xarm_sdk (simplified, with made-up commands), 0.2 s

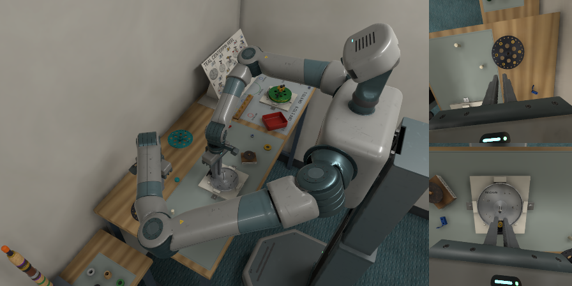R 490 22 36, -1 0 -100, 15 99 0, 14. L 631 237 107, 0 0 -100, 100 0 0, 13. Base. Camera 85 754 1139, 33 -59 -73, -87 -49 -1
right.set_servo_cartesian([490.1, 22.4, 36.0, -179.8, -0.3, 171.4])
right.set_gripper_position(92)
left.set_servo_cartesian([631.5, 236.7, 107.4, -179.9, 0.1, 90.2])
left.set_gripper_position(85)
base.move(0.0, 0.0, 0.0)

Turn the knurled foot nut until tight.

right.set_servo_cartesian([493.6, 27.0, 36.1, -180.2, 0.0, 132.9])
right.set_gripper_position(0)
left.set_servo_cartesian([631.6, 236.4, 107.4, -179.9, 0.0, 90.2])
